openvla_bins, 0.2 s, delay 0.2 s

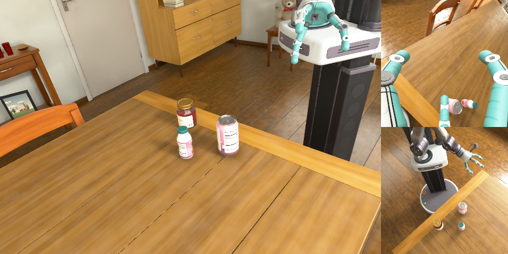R 258 -174 579, -21 93 -30, -94 -11 31, 108, tips 0 -61 123, 52 30 123, -52 30 123. Camera 563, -12 -82 -56

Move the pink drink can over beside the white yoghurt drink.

107 143 156 136 126 142 207 128 128 128 128 128 128 128 128 128
